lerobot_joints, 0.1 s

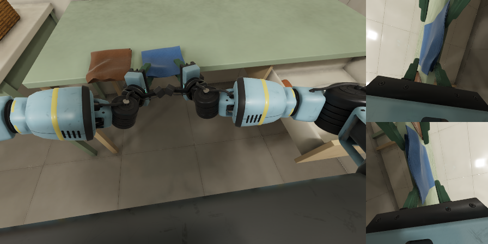R joints 103 30 -94 102 -18 -56 9, 671 -55 818, 95 29 -15, 16 0 99, 40. L joints 116 28 -111 101 -16 -59 25, 669 52 813, 94 -30 -16, -18 -1 -98, 40. Torso joints 294. Base. Head -8 58. Camera 216 -10 1180, 52 -7 -85, -14 -99 0
{"right_j1.pos": 102.5, "right_j2.pos": 30.4, "right_j3.pos": -93.6, "right_j4.pos": 101.5, "right_j5.pos": -17.9, "right_j6.pos": -56.0, "right_j7.pos": 9.3, "right_grip.pos": 36, "left_j1.pos": 115.7, "left_j2.pos": 27.9, "left_j3.pos": -111.1, "left_j4.pos": 101.4, "left_j5.pos": -16.0, "left_j6.pos": -58.6, "left_j7.pos": 24.7, "left_grip.pos": 37, "t1.pos": 293.9, "forward.pos": 0.0, "left.pos": 0.0, "turn_left.pos": 0.0, "pan.pos": -8.0, "tilt.pos": 58.1}

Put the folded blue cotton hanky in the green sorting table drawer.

{"right_j1.pos": 102.6, "right_j2.pos": 30.5, "right_j3.pos": -93.6, "right_j4.pos": 102.2, "right_j5.pos": -17.6, "right_j6.pos": -56.4, "right_j7.pos": 8.9, "right_grip.pos": 36, "left_j1.pos": 115.9, "left_j2.pos": 28.1, "left_j3.pos": -110.9, "left_j4.pos": 102.0, "left_j5.pos": -15.6, "left_j6.pos": -58.9, "left_j7.pos": 24.4, "left_grip.pos": 37, "t1.pos": 293.9, "forward.pos": 0.0, "left.pos": -0.2, "turn_left.pos": 0.0, "pan.pos": -7.9, "tilt.pos": 58.0}
